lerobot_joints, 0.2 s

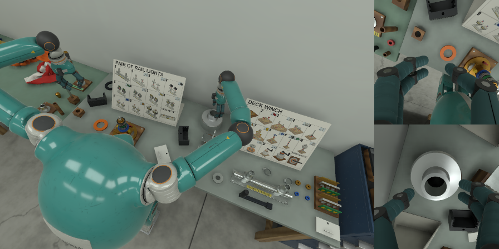R joints 95 61 -76 71 -83 89 1, 581 -293 139, 1 0 -100, -87 -50 -1, 71, tips 0 -45 145, 12 43 147, -12 43 147. L joints 94 112 -60 125 -63 97 -26, 312 377 263, 1 0 -100, 43 -90 1, 26, tips 0 22 145, 12 -21 147, -12 -21 147. Torso joints 468. Base. Camera -119 -320 954, 54 14 -83, 37 -93 9
{"right_j1.pos": 95.3, "right_j2.pos": 60.7, "right_j3.pos": -75.8, "right_j4.pos": 70.7, "right_j5.pos": -83.3, "right_j6.pos": 88.8, "right_j7.pos": 0.7, "right_grip.pos": 56, "right_thumb_x.pos": 0.0, "right_thumb_y.pos": -44.9, "right_thumb_z.pos": 145.4, "right_index_x.pos": 11.5, "right_index_y.pos": 43.0, "right_index_z.pos": 146.7, "right_middle_x.pos": -11.5, "right_middle_y.pos": 43.2, "right_middle_z.pos": 147.1, "left_j1.pos": 93.7, "left_j2.pos": 111.8, "left_j3.pos": -60.2, "left_j4.pos": 124.8, "left_j5.pos": -63.1, "left_j6.pos": 96.7, "left_j7.pos": -25.7, "left_grip.pos": 21, "left_thumb_x.pos": 0.0, "left_thumb_y.pos": 22.2, "left_thumb_z.pos": 145.4, "left_index_x.pos": 11.5, "left_index_y.pos": -20.9, "left_index_z.pos": 146.6, "left_middle_x.pos": -11.5, "left_middle_y.pos": -20.9, "left_middle_z.pos": 147.1, "t1.pos": 467.6, "forward.pos": 0.0, "left.pos": 0.0, "turn_left.pos": 0.0}

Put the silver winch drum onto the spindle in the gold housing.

{"right_j1.pos": 94.4, "right_j2.pos": 60.1, "right_j3.pos": -76.0, "right_j4.pos": 71.0, "right_j5.pos": -83.9, "right_j6.pos": 87.6, "right_j7.pos": 1.4, "right_grip.pos": 53, "right_thumb_x.pos": 0.0, "right_thumb_y.pos": -38.4, "right_thumb_z.pos": 144.9, "right_index_x.pos": 11.5, "right_index_y.pos": 38.5, "right_index_z.pos": 146.2, "right_middle_x.pos": -11.5, "right_middle_y.pos": 39.2, "right_middle_z.pos": 146.1, "left_j1.pos": 93.6, "left_j2.pos": 111.8, "left_j3.pos": -60.2, "left_j4.pos": 124.8, "left_j5.pos": -63.2, "left_j6.pos": 96.7, "left_j7.pos": -25.7, "left_grip.pos": 20, "left_thumb_x.pos": 0.0, "left_thumb_y.pos": 21.9, "left_thumb_z.pos": 145.4, "left_index_x.pos": 11.5, "left_index_y.pos": -20.6, "left_index_z.pos": 146.6, "left_middle_x.pos": -11.5, "left_middle_y.pos": -21.4, "left_middle_z.pos": 147.0, "t1.pos": 467.5, "forward.pos": -0.1, "left.pos": 0.0, "turn_left.pos": 0.0}
